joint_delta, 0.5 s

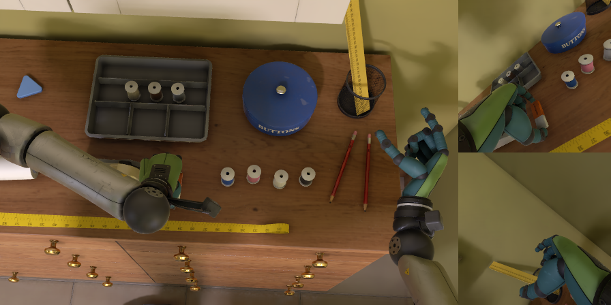R joints 82 47 -117 83 -67 -40 -110, 715 -197 183, 50 86 5, 86 -50 3, 55, tips 15 -1 125, 15 95 126, 6 44 74, -10 40 66, -21 39 60. L joints 55 36 -83 127 25 -110 109, 424 122 41, 0 0 -100, -87 -49 0, 38, tips 15 -10 124, 15 -82 125, 6 -44 64, -10 -41 57, -22 -41 52. Camera 215 -137 1035, 31 19 -93, 55 -84 1

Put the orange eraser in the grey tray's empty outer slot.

R500500500500500500500499t500500500i501499500m500500499r500500499l500500499 L564611518498559691308485t501488499i501512499m500499499r500498498l500499499
